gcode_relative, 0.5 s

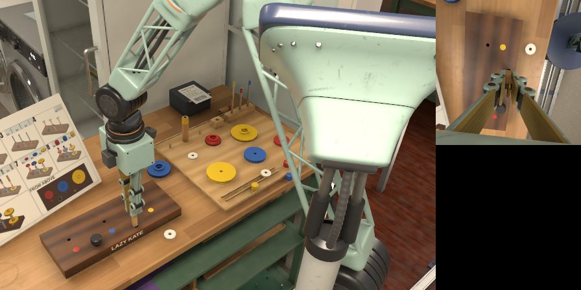R 559 192 115, 0 0 -100, -100 -1 0, 10. Base. Camera -236 603 1012, 59 -52 -62, -64 -77 4

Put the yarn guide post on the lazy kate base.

G91 G1 X0.0 Y-0.1 Z-22.8 A0.0 B0.0 C0.0 S0.0
